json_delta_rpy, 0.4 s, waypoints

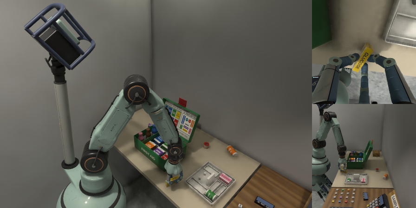R 284 -205 39, -1 1 -100, -35 -94 0, 19, tips 0 -21 147, 13 9 146, -12 9 145. Base. Camera -263 -696 962, 57 64 -51, 75 -67 -1

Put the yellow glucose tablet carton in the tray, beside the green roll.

{"arm": {"position": {"x": 0.0, "y": 0.0, "z": 2.0}, "grip": 0.03, "thumb": {"thumb_x": 0.0, "thumb_y": 5.8, "thumb_z": -2.0}, "index": {"index_x": -2.8, "index_y": -5.0, "index_z": -1.9}, "middle": {"middle_x": 1.8, "middle_y": -3.8, "middle_z": -1.2}}}
